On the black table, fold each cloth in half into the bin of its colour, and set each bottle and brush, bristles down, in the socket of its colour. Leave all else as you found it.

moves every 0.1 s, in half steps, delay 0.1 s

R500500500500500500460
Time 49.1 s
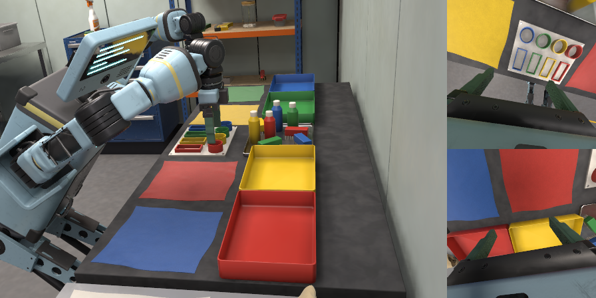C523 R485609531499600500512500599110e426577488 L469605652500600499487499401110e412564703

R498500501500504500460
R496502501500508500460
R492502500500514500460
R487504499500522500466
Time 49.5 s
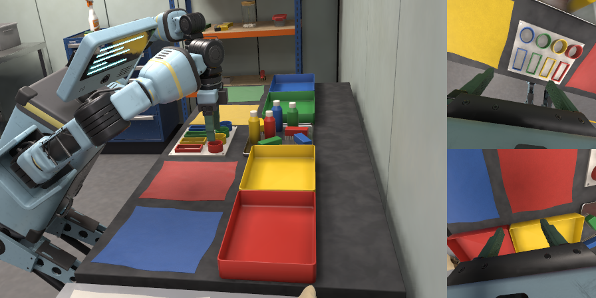C523 R485610531499600500516500599069e426577488 L469605652500600499487499401110e412564703

R484506501500528500500
R482506501500532500500
R480506502500534500500
R480506502500536500500
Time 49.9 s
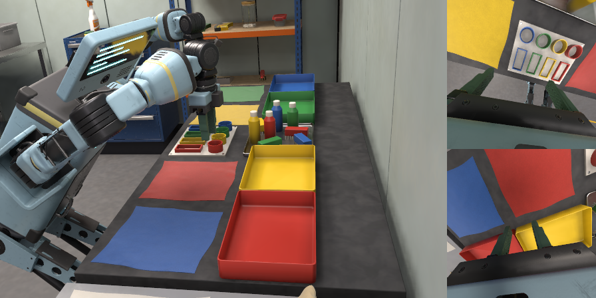C523 R480611531499600500541500591042e423577484 L469605652500600499487499401110e412564703

R482506501500536500500
R482506501500534500500e484490488
R480508502502534499500
R479508500502534499500
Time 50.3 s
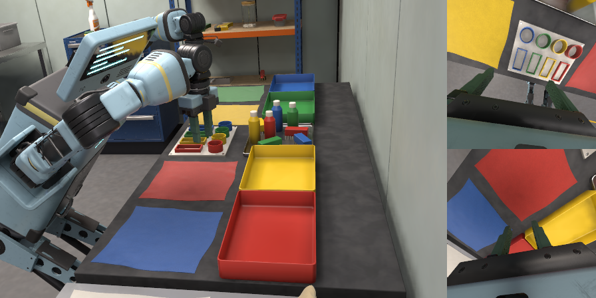C523 R476612532500600500564500577042e420575481 L469605652500600499487499401110e412564703

R479506500500536500500e496510487
R480506502500536500500e499512488
R482508501500534500500
R480506502500534500500
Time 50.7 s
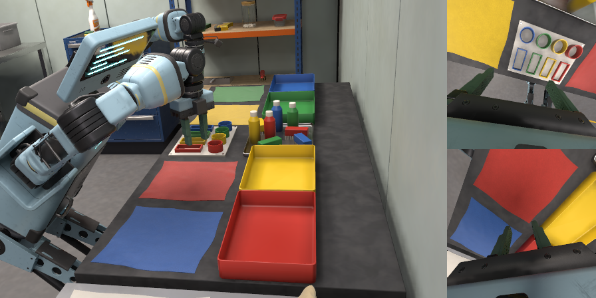C523 R472614532500600500582500557042e419576478 L470605652500600499487499401110e412564703

R480506502500534500500e499510488
R482506501500536500500e498512486
R482508501501536502500
R480506502500534500500
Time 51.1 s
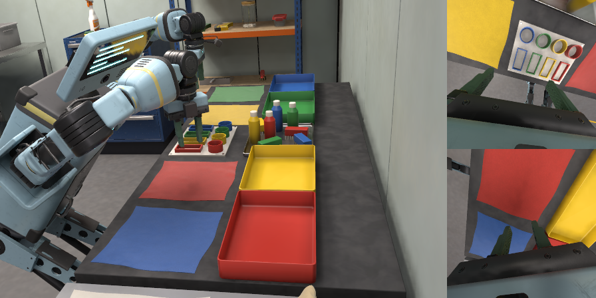C523 R467615532500600500594500533042e417578476 L470605652500600499487499401110e412564703

R480506502500534500500e496512487
R480506502502536499500e499514488
R482508501500536500500
R480506502500534500500
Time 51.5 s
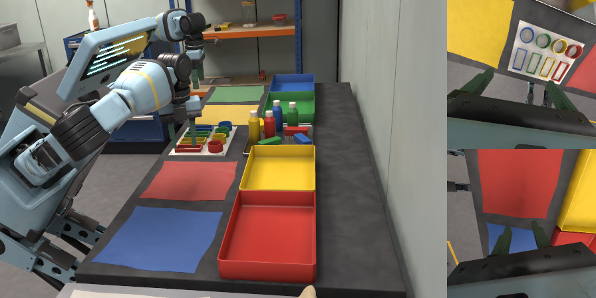C523 R463617532500600500599500510042e417579474 L470605652500600499487499401110e412564703

R482506501500532500500e499512490
R484506501500530500500e501516489
R487506499501524502500
R490502501500516500500
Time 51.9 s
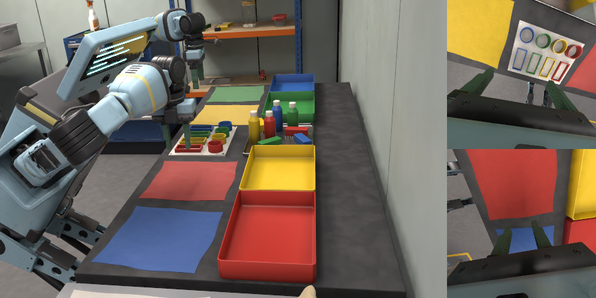C523 R459618533500600500599500487042e416581472 L470605652500600499487499401110e412564703

R494500502500508500500
R498500501
hold
R500500500500500500500
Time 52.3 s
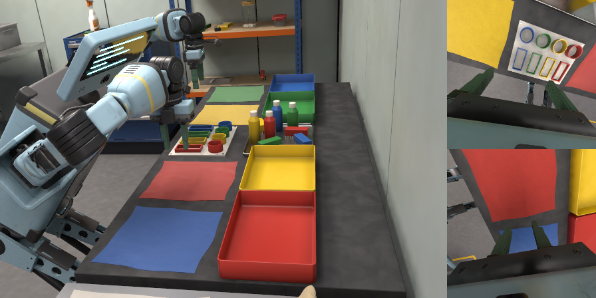C523 R458618533500600500598500481042e415581471 L469605652500600499487499401110e412564703

R500500500
hold
L501500502
L500498506499500498500
L499496511497498497500
L497494513497498497500
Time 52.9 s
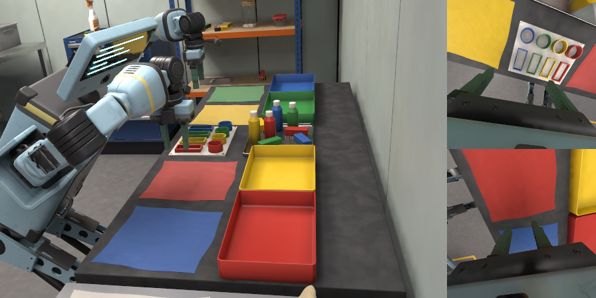C523 R458618533500600500598500481042e415581471 L469604653502600498488499401110e411565704

L497494518497498497500e482500511
L498492521496498495500e477500515
L496492524496498493500e476506517
L495492526495496491500e474510520
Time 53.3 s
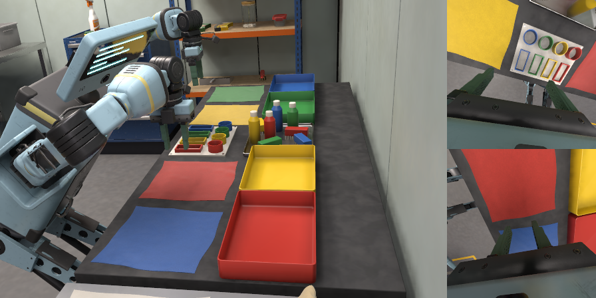C523 R458618533500600500598500481042e415580471 L469603657505600496489497401110e408565706

L496492530493496491500e472512525
L494490531493498491500e470514525
L493492533492498492500e468518526
L493494533491498490500e466524528
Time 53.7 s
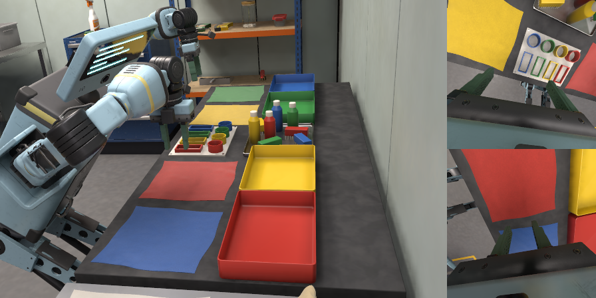C523 R458618533500600500598500481042e415580471 L468601664512599491491492401110e402567711

L493494533490498488500e467526530
L491496534490498488500e465530531
L490498532488500489500e467534530
L492500529488502487500e469540530
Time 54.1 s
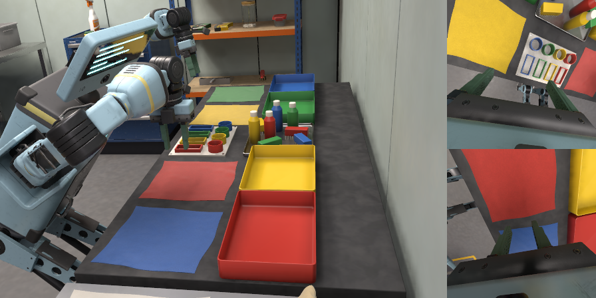C523 R458618533500600500598500481042e415580471 L466600671520597484491485402110e395573718

L493502527488502487500e471544529
L494504523486502487500e477548527
L496506516485504485500e480552526
L497506511485508485500e484556525
